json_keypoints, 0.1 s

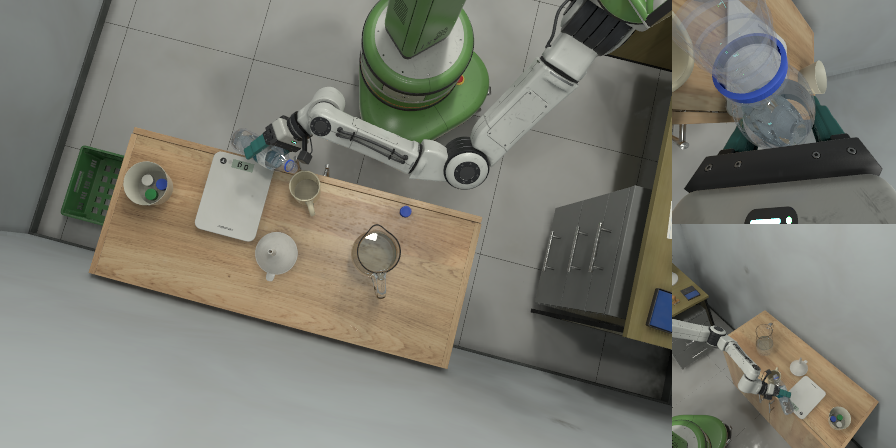R 141 -680 117, -6 -86 -50, -27 -47 84, 65. Camera 486 -654 1302, -8 4 -100, 50 86 0
{"arm": {"points": [147.5, -576.6, 176.9, 151.9, -660.1, 81.0, 129.1, -700.1, 152.1]}}

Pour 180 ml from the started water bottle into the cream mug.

{"arm": {"points": [155.4, -576.4, 173.9, 147.7, -661.4, 80.5, 129.2, -697.8, 149.6]}}
